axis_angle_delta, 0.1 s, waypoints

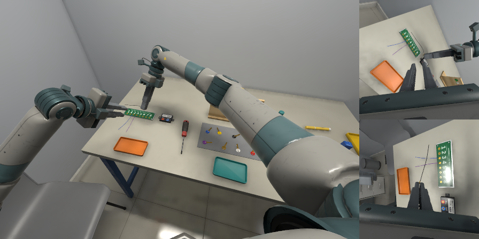R 743 -56 926, -22 48 -85, 58 -64 -51, 3. L 663 40 997, 51 -51 -69, 29 -65 70, 20. Camera 133 -26 1441, 65 -24 -72, -34 -94 0

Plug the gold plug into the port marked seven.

right position: 2.2 -0.5 -1.1; rotation: -0.89 -0.46 0.04 12.6; gripper: 0.0
left position: -1.3 2.5 1.6; rotation: 0.45 0.47 -0.76 0.2
